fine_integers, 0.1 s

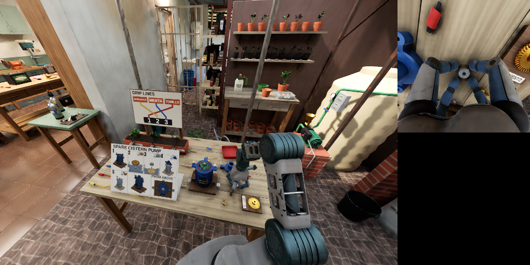R 417 -259 18, 0 0 -100, -63 78 0, 39, tips 0 -29 158, 30 0 157, 0 28 158, -28 0 157. Base. Camera 23 134 783, 77 -27 -58, -33 -94 0
41664,-25859,1808,10517,-29592,-63,3883,0,-2945,15763,2975,0,15724,0,2839,15758,-2827,0,15727,0,0,0

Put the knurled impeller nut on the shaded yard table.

41664,-25865,2399,10517,-29585,-78,2291,0,-2245,15463,1775,0,15324,0,1539,15258,-1527,0,15327,7,0,2
